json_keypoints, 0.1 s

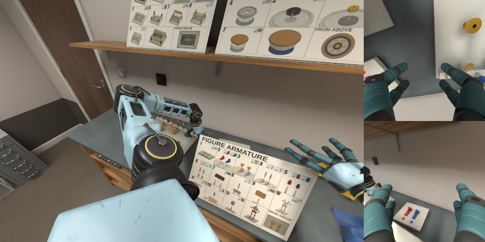R 566 206 337, 26 96 -8, 97 -26 0, 112, tips 19 -66 131, 19 66 131, -19 66 131, -19 -66 131. L 332 567 98, 20 10 -98, -50 86 -1, 59, tips 18 37 131, 19 -38 131, -19 -37 131, -19 37 131. Base. Head 72 38. Camera 79 85 653, 24 75 -62, 95 -30 0
{"right": {"points": [535.2, 90.1, 346.8, 502.4, 222.7, 337.6, 629.6, 188.7, 337.4], "thumb": [18.6, -66.0, 131.1], "index": [18.6, 65.9, 131.1], "middle": [-18.6, 65.8, 131.2], "ring": [-18.6, -65.9, 131.1]}, "left": {"points": [308.3, 555.5, 214.7, 312.2, 601.6, 97.2, 352.0, 533.4, 98.2], "thumb": [18.5, 37.4, 130.9], "index": [18.6, -37.7, 131.0], "middle": [-18.6, -37.3, 130.9], "ring": [-18.6, 37.4, 131.3]}, "base": [0.0, 0.0, 0.000], "head": [1.264, 0.668]}

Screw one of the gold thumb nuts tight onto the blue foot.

{"right": {"points": [535.1, 90.3, 346.5, 502.5, 222.9, 337.3, 629.7, 188.8, 337.1], "thumb": [18.6, -65.8, 131.2], "index": [18.6, 65.7, 131.2], "middle": [-18.6, 65.7, 131.2], "ring": [-18.6, -65.7, 131.2]}, "left": {"points": [248.0, 585.2, 208.8, 242.1, 630.8, 91.0, 291.7, 568.3, 91.3], "thumb": [18.5, 37.5, 131.2], "index": [18.6, -38.1, 131.0], "middle": [-18.6, -36.9, 131.1], "ring": [-18.6, 36.9, 131.4]}, "base": [0.2, 0.0, 0.000]}
